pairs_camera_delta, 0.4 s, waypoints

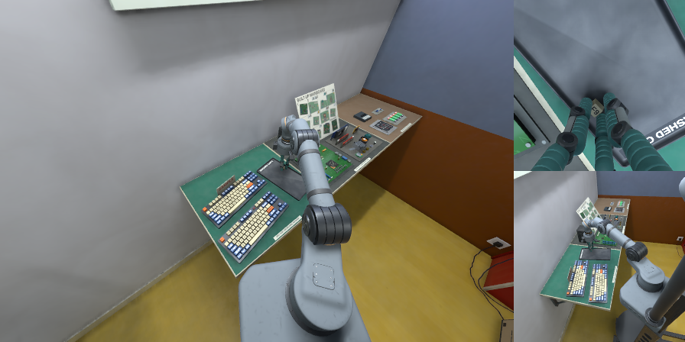R 160 -24 1053, 1 67 75, -60 60 -53, 19. Base. Camera 791, 0 -67 -74

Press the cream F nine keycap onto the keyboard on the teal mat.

position x=-1 y=-8 z=-10 rotation rx=+0.0 ry=+0.4 rz=+0.4 grip=-3 | base forward=+0 left=+0 turn_left=+0.0
